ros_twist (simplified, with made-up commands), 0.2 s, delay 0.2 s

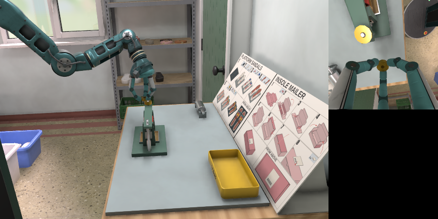R 558 134 1028, 0 -1 -100, -76 65 0, 23, tips 0 -21 152, 16 9 151, -17 10 152. Base. Camera 650 -986 1413, -1 93 -37, 100 -1 -4

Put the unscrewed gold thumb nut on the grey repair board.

twist: {linear: {x: -0.050, y: 0.041, z: -0.170}, angular: {x: 0.00, y: 0.00, z: 0.00}}
gripper: {position: 0.008}
thumb: {thumb_x: 0.000, thumb_y: 0.000, thumb_z: 0.000}
index: {index_x: 0.000, index_y: 0.000, index_z: 0.000}
middle: {middle_x: 0.000, middle_y: 0.000, middle_z: 0.000}
cmd_vel: {linear: {x: 0.000, y: 0.000}, angular: {z: 0.00}}
